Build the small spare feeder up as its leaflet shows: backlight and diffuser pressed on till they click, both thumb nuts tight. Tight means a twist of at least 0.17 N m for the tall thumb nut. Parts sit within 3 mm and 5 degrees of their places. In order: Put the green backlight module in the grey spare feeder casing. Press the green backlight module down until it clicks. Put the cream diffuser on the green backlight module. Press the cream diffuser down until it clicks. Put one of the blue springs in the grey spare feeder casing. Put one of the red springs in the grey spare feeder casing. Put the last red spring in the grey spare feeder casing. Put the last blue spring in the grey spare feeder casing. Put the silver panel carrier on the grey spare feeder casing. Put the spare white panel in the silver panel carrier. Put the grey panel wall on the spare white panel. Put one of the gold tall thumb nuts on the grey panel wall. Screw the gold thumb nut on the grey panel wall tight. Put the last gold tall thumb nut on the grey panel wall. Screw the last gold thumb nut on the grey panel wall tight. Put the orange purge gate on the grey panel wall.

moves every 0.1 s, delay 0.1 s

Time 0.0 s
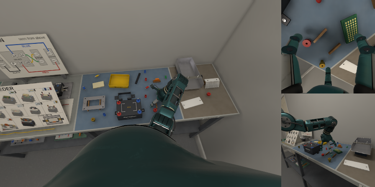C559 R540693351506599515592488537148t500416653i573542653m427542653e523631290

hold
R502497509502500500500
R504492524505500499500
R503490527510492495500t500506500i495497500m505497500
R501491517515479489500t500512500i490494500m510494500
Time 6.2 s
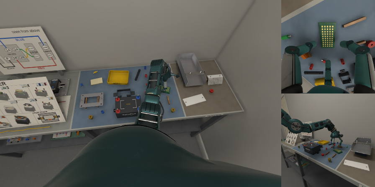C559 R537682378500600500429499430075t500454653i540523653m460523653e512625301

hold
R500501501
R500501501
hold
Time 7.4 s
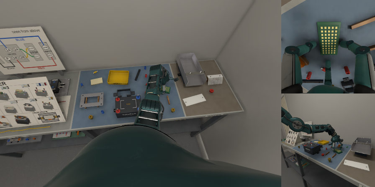C559 R537694380500600500429500430075t500454653i540523653m460523653e512623304

R500501500t500503500i498499500m502499500
Rt500509500i493496500m507496500
Rt500513500i490494500m510494500
Rt500506500i490494500m510494500
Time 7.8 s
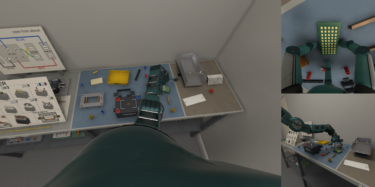C559 R537694380500600500429500430070t500458653i538522653m462522653e512623304

Ri499500500m505497500
Rt500504499i498499499
Rt500508498i494496498m504498498
Rt500511497i489493497m508495497
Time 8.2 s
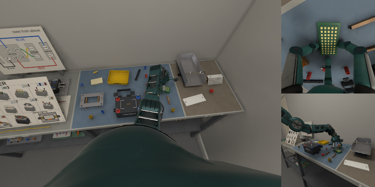C559 R537693380500600500429500430057t500463653i534520653m471517653e512623304

R500500500t500511497i487492497m509495497
R500495500
R500487500
R500475500
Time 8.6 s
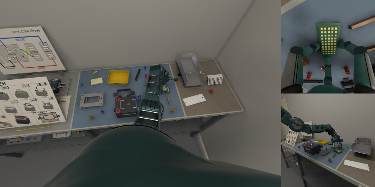C559 R537693380500600500429500430048t500466653i534520653m479512650e512624304

R500468500
R500476500
hold
hold
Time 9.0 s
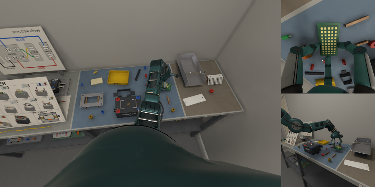C559 R537683380500600500429500430047t500466653i534519653m480512649e512625302

hold
R492494497509498498500
R483487493519497495500
R474484487526497493500
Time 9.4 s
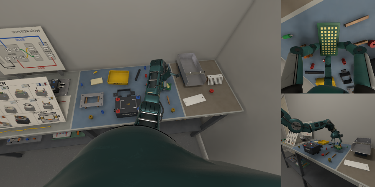C559 R536682379501600504430504429047t500466653i534519653m480512649e511627299

R471483486530497493500
R468483484532496494500
R466482484534495495500
R463480481533494496500
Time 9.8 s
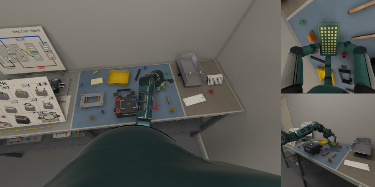C559 R526675376509590543435538434047t500466653i534520653m480512649e503642275

R458477477531493497500i487494496
R453475473524492499500i486494496
R450475470514491501500i486494496
R451480468501491502500i486494496
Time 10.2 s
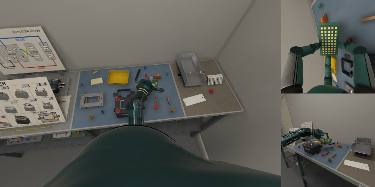C559 R509665368507564577442565451047t500466653i534519653m480512649e500647249

R453490466488491502500i486494496
R459498468477491500500i486494496
R466501472470492498500i486494496
R472502477467494497500i486494496
